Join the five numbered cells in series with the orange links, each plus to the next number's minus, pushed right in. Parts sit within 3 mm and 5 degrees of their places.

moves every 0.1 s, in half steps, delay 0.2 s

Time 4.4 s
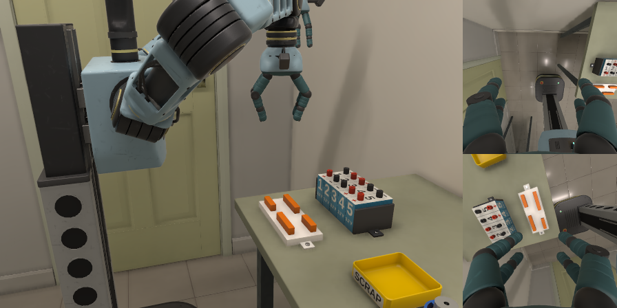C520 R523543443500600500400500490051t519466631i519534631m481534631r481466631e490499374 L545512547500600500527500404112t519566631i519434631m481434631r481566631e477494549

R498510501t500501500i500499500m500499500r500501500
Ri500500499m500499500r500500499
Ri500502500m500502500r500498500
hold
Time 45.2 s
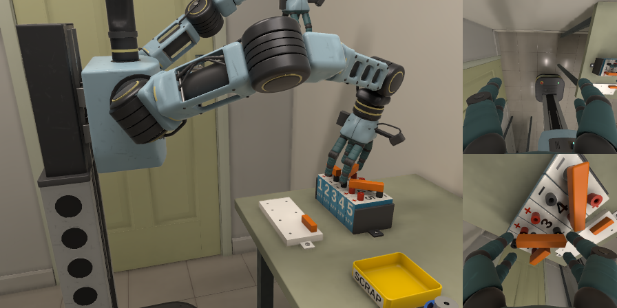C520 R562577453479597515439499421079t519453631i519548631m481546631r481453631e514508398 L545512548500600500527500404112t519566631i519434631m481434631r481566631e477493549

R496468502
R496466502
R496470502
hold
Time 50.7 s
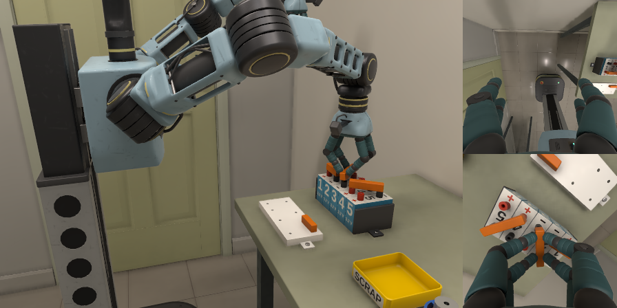C520 R563576449501600501422501563007t519489628i519512628m481512628r481489628e511502397 L543512548501600500527500404112t519566631i519434631m481434631r481566631e477493549

R499522498t500512496i500483493m500483493r500519492
R499518498t500513495i500482492m500482492r500520491
Rt500514494i500481491m500481491r500521490
Ri500480490m500479490r500522489
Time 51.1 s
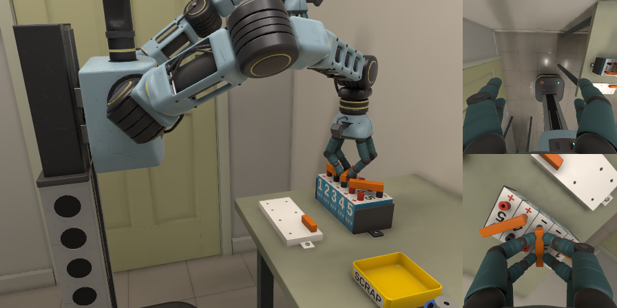C520 R563576449501600500422501563007t519488629i519511628m481511628r481488628e511502397 L544512548500600500527500404112t519566631i519434631m481434631r481566631e477494549

Rt500515494i500479490r500523489
Rt500516493i500478489m500477488r500524488
Ri500477488r500525487
Rt500517492i500476487m500475487r500526486
R497526499t500518492i500475486m500474486r500526485
R497534499t500518491i500474485m500474485r500527484
R497540499t500519490i500473484m500473484r500528483
R499544498t500520490i500472484m500472483r500529482
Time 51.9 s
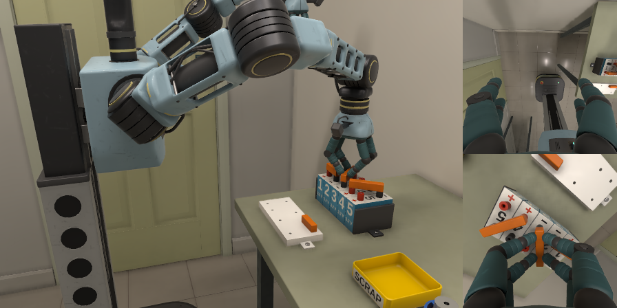C520 R563576449501600500422501563007t519488628i519511627m481511628r481488628e510502397 L544512548500600500527500404112t519566631i519434631m481434631r481566631e477493549

R499544498i500472483m500471482r500530481
R499540498t500522489i500471482r500532480
R504504500500500500500i500470482m500470481
Rt500523488i500469481m500469480r500533479
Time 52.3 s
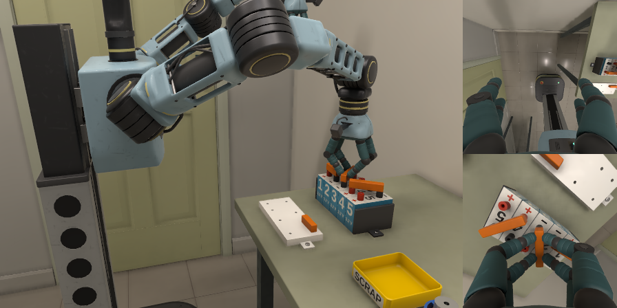C520 R563577449502600500422501563006t519488628i519510627m481511627r481488628e511502397 L543512548501600500527500404112t519566631i519434631m481434631r481566631e477493549

Ri500468480m500468479r500534478
Rt500521489i500469481m500469480r500531480
Rt500517492i500474485m500473485r500526485
R503508501t500510496i500484493m500484493r500516493
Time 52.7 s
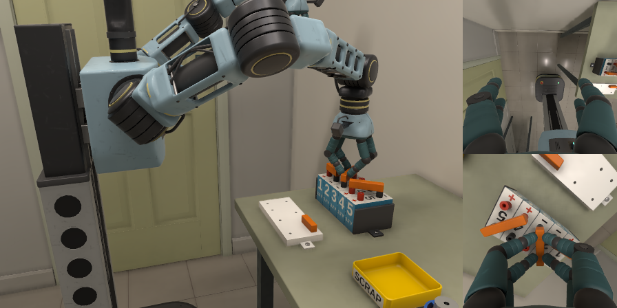C520 R563576449501600500422501563006t519489628i519511628m481511628r481489628e510502397 L544512547500600500527500404112t519566631i519434631m481434631r481566631e477494549

Rt500502499i500497499m500497499r500503499
R503506501t500499500i500502500m500501500r500499500
R503504501t500497500i500503500m500503500r500497500
R502496499t500493500i500507500m500507500r500493500
R500478500t500489502i500510502m500510502r500489502
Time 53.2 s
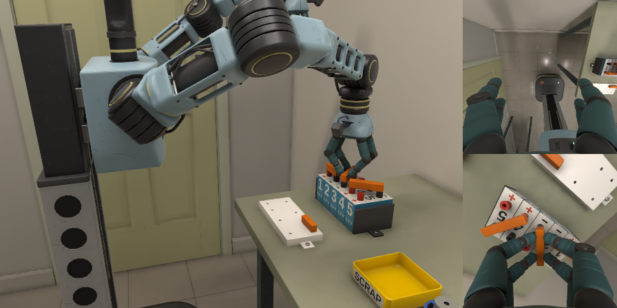C520 R563576449501600501422501563011t519487628i519514628m481514629r481487629e510501397 L544512547500600500527500404112t519566631i519434631m481434631r481566631e477493549

R492464493500496500500i500512503m500512502r500490502
R473462479500484500500i500507502m500507502
R455474464500472500500t500497501i500503501m500503501
R446488454500462500500
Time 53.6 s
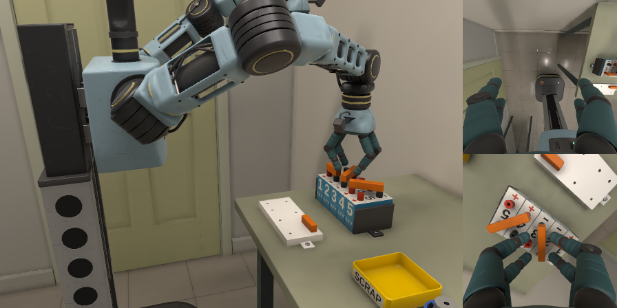C520 R563572448502600501420501560032t519477630i519525631m481525630r481477630e508500395 L545512548500600500527500404112t519566631i519434631m481434631r481566631e477493549

R446496450499458503500
R447500452499456503500e470522439
R447504452499454503500
R446508454498454501500r500499500
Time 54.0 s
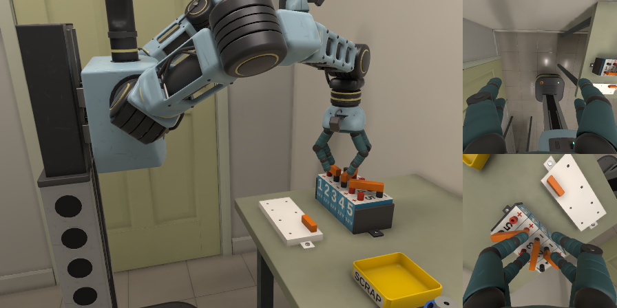C520 R554570440501600501409501540033t519475631i519525631m481525631r481476631e502501384 L545512547500600500527500404112t519566631i519434631m481434631r481566631e477493549

R446512454498454501500
R449520455498454501500
R452526458499454503500
R456536461499454503500
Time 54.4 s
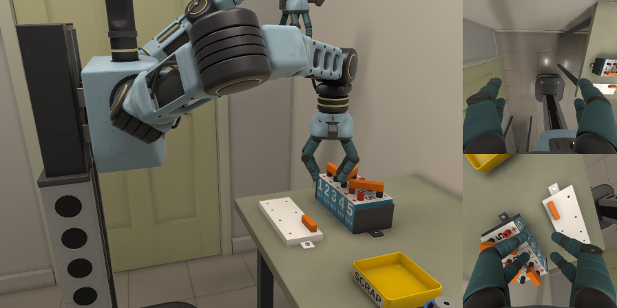C520 R545572432501600501401501514033t519475631i519525631m481525631r481475631e496507374 L545512547500600500527500404112t519566631i519434631m481434631r481566631e477493549

R461544467498456501500
R467552476498456501500
R477554484498460501500
R485552491500470500500
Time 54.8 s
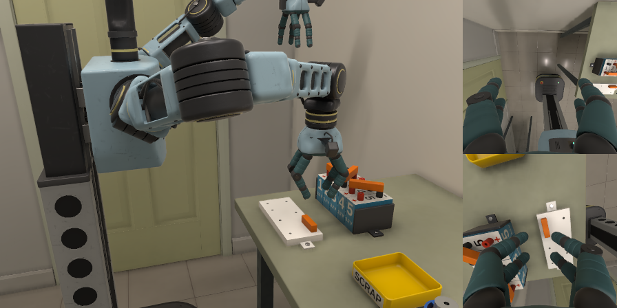C520 R539580426500600501401500488034t519475631i519525631m481525631r481475631e491514367 L545512547500600500527500404112t519566631i519434631m481434631r481566631e477493549

R492542497500480500500
R496524500
hold
hold
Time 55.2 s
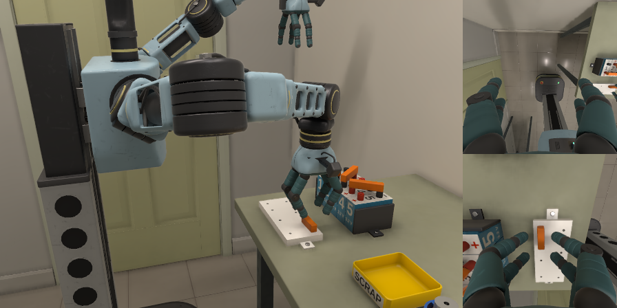C520 R537587424500600500404500473033t519475631i519525631m481525631r481475631e491517366 L545512547500600500527500404112t519566631i519434631m481434631r481566631e477493549

hold
R496510502t500505500i500496500m500496500r500504500
R496524500499500498500
R494534501m500496500e508510503
R496534500t500505500i500496500m500496500r500504500
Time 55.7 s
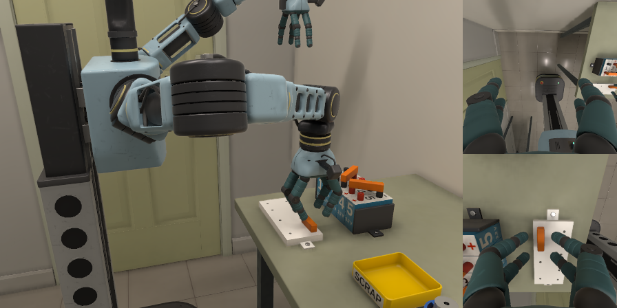C520 R537588424500600501404500473030t519477631i519523631m481523631r481476631e491518366 L545512547500600500527500404112t519566631i519434631m481434631r481566631e477493549

R496522502t500505500i500496500m500496500r500504500
Rm500496500r500504500
R498502501t500505500i500496500m500496500r500504500
Rt500505500i500496500m500496500r500504500
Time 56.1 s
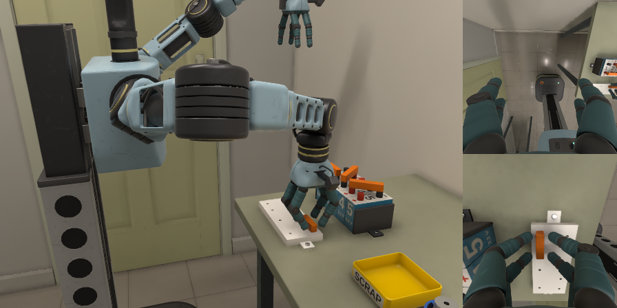C520 R537594424500600500404500473019t519483631i519519631m481519631r481481631e492519366 L545512547500600500527500404112t519566631i519434631m481434631r481566631e477493549

Rm500496500r500504500
R498496501t500505500i500496500m500496500r500504500
R496482502t499500500i500501500m500496500r500504500
R498462501t500499500m500501500r500504500
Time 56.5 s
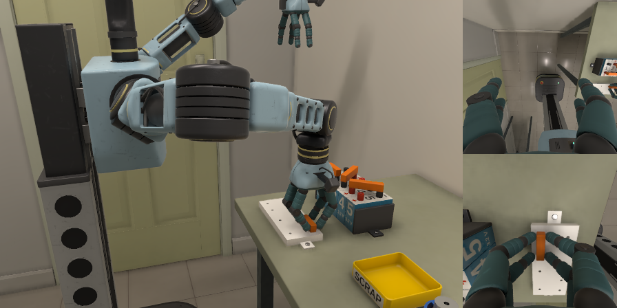C520 R537594424500600500404500473012t519488631i519516631m481515631r481485631e492519366 L545512547500600500527500404112t519566631i519434631m481434631r481566631e477493549

R503432505t500512494i500482492m500483492r500517492
R510408508t500524486i500465479m500466478r500533479
R528396518t500531479i500456466m500456464r500542465
R546398527498502501500i500457467m500457465r500540466
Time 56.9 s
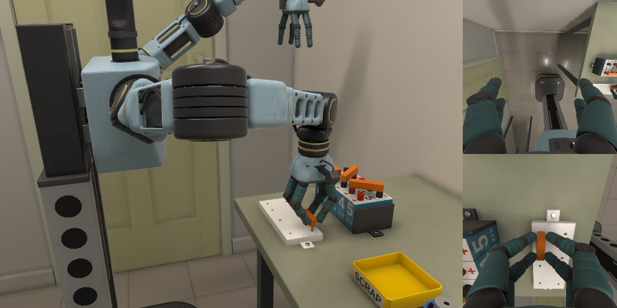C520 R537587425501600500404501473008t519490630i519514630m481513631r481489630e490517366 L545512547500600500527500404112t519566631i519434631m481434631r481566631e477493549

R566414538t500529481r500540467e544434561
R582432548e555442576
R594456556e564456587
R602474559
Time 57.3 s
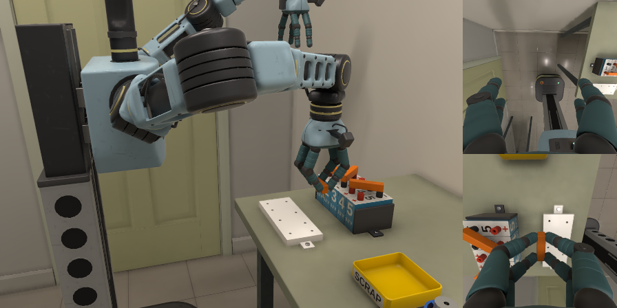C520 R546570429500600499404500474006t519491629i519514630m481513630r481490630e496506375 L545512547500600500527500404112t519566631i519434631m481434631r481566631e477493549

R602492559501502497500
R596508555
R572522542
R547532527
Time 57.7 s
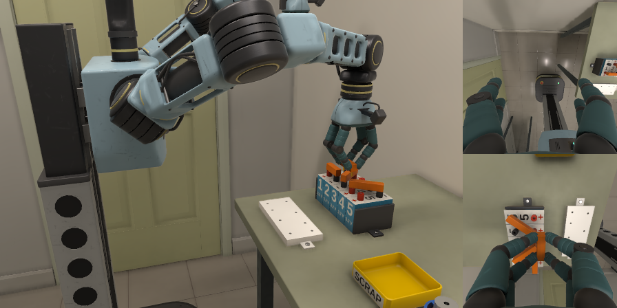C520 R563566439499600499403499474006t519491629i519514630m481513630r481490630e507502391 L545512547500600500527500404112t519566631i519434631m481434631r481566631e477493549

R523526511
hold
hold
hold
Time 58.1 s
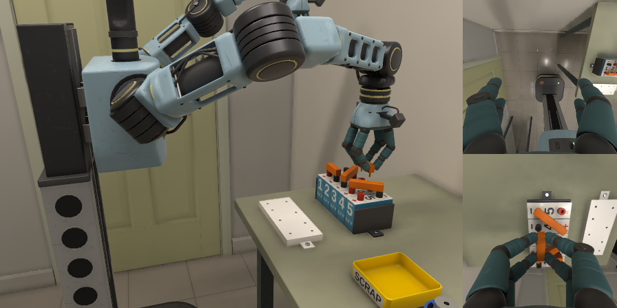C520 R572571444500600500403500474006t519491629i519514630m481513630r481490630e512504397 L545512548500600500527500404112t519566631i519434631m481434631r481566631e476493549

hold
R500508500500498504500
R500516500498496510500
R500520500
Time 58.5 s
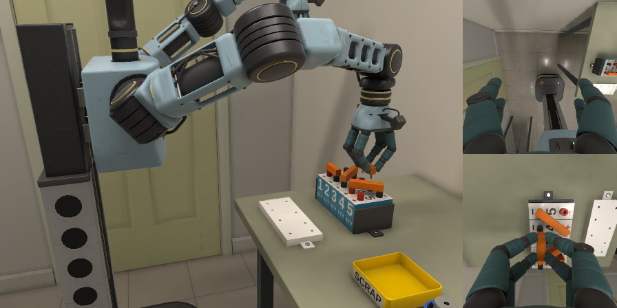C520 R572571444500600500403500474006t519491629i519514630m481513630r481490630e512504397 L545512548500600500527500404112t519566631i519434631m481434631r481566631e477493549

R498518501
R498516501
R498514501500500500500
R497512499
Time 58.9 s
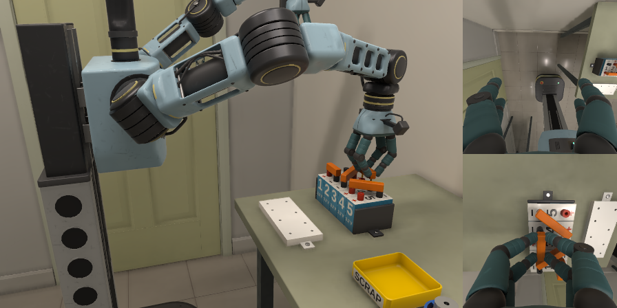C520 R572574443496600499404496473006t519491629i519514630m481513630r481490630e513506399 L545512548500600500527500404112t519566631i519434631m481434631r481566631e477493549

R497514499
R497512499
hold
hold
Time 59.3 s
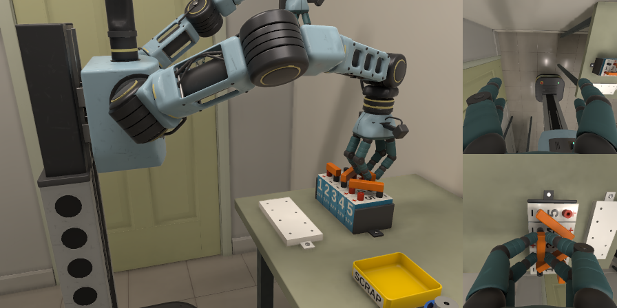C520 R572576444496600499404496472006t519491629i519513630m481513630r481490630e514506399 L545512548500600500527500404112t519566631i519434631m481434631r481566631e477493549

R497516499
R497524499
R497530499
R497528499t500528482i500458466r500539469
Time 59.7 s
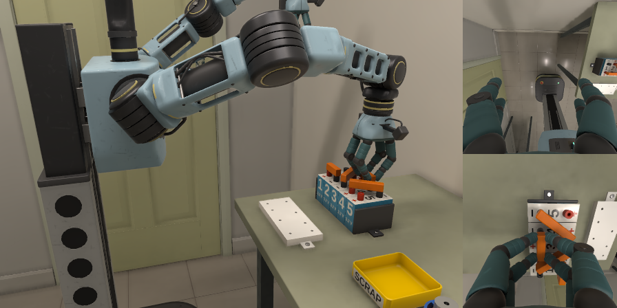C520 R572577444496600499404496472006t519491629i519514630m481513630r481490629e514506399 L544512548500600500527500404112t519566631i519434631m481434631r481566631e477493549

R497524499t500529481i500458467m500457466r500539468
R497522499
R497514499
R497508499
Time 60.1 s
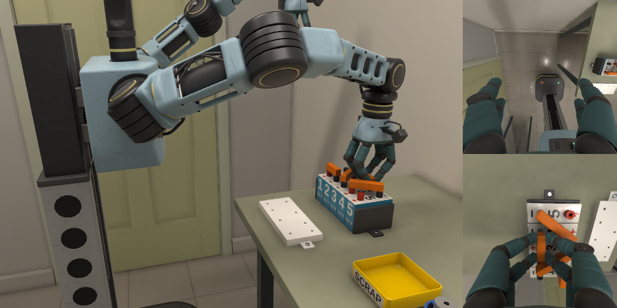C520 R572578444497600499404497472006t519491629i519513630m481513630r481490629e514507399 L544512548500600500527500404112t519566631i519434631m481434631r481566631e477493549

R497506499
hold
hold
R497504499t500523487i500465478m500465477r500532478
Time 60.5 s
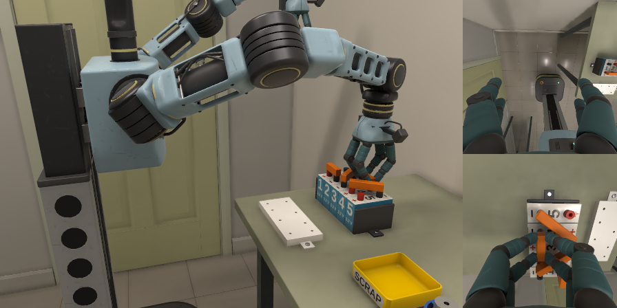C520 R572577444496600499404496472006t519491629i519514630m481513630r481490629e514507399 L545512548500600500527500404112t519566631i519434631m481434631r481566631e477493549

R497502499t500508496i500487494m500487494r500512494
R497500499t500499500i500501500m500501500r500499500
R497498499t500497500i500503500m500503500r500497500e504508500
R497484499t500495500i500505500m500504500r500495500
R496468500t500480501i500518500m500517500r500481501
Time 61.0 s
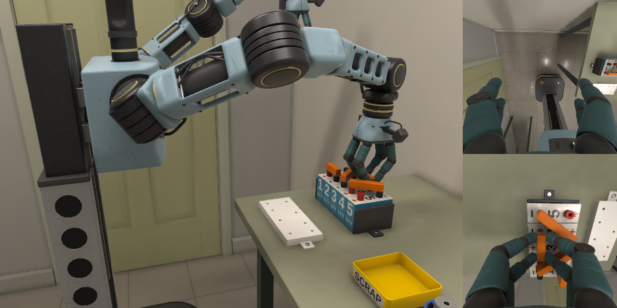C520 R572577444496600499404496472011t519489630i519516630m481515631r481488630e514507399 L545512548500600500527500404112t519566631i519434631m481434631r481566631e477493549

R492438502t500472501i500530500m500525500r500474501
R485418505499500498500t500479501i500526500m500519500r500479501
R473406513500500496500i500515500
R459406521500500496500i500501500
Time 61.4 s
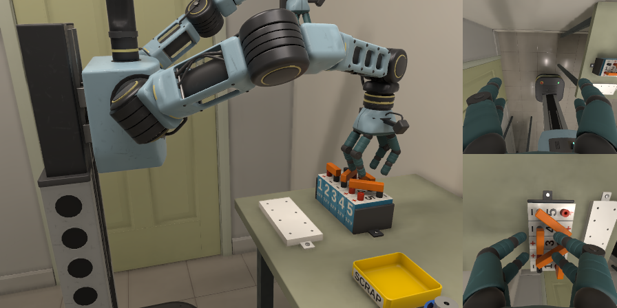C520 R571569444496600499404496473058t519464631i519538631m481535631r481467631e512504398 L545512547500600500527500404112t519566631i519434631m481434631r481566631e477493549

R446412527500500496500i500496500
R439422530500500496500e473470488
R445440528501500497500
R456458520
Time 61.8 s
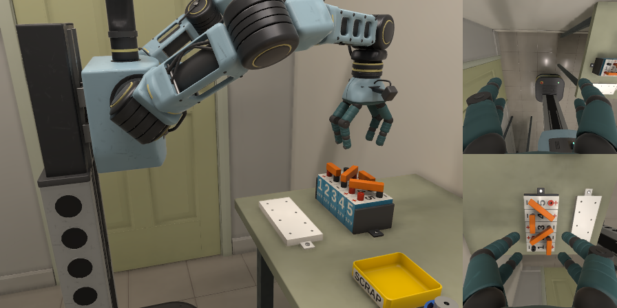C520 R564554448499600499404499473061t519462631i519539631m481538631r481463631e507497397 L545512548500600500527500404112t519566631i519434631m481434631r481566631e477493549

R473476513
R487490506500500500500
hold
hold
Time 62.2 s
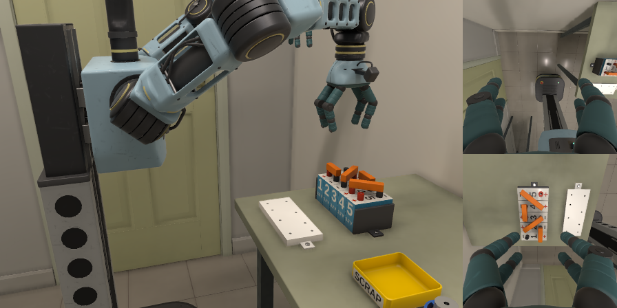C520 R558549450500600500404500473060t519462631i519539631m481538631r481463631e505495395 L545512548500600500527500404112t519566631i519434631m481434631r481566631e477493549

hold
hold
hold
hold
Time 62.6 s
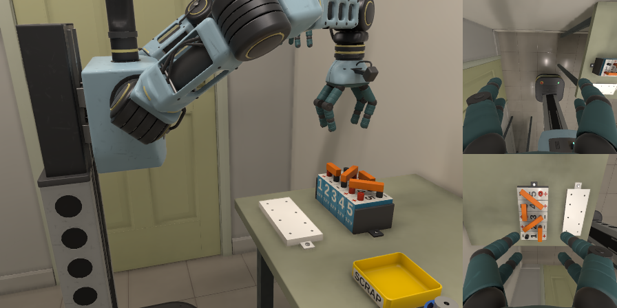C520 R558549450500600500404500473060t519462631i519539631m481538631r481463631e505495395 L545512547500600500527500404112t519566631i519434631m481434631r481566631e477493549

hold
hold
hold
hold
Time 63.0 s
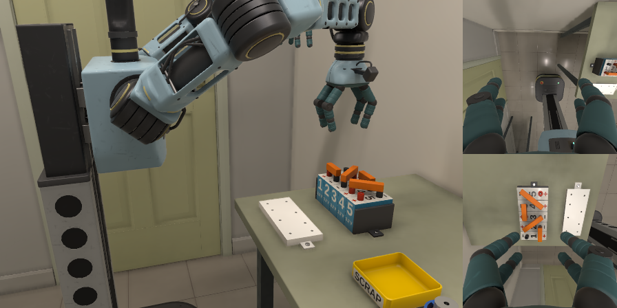C520 R558549450500600500404500473060t519462631i519539631m481538631r481463631e505495395 L545512548500600500527500404112t519566631i519434631m481434631r481566631e477493549

done
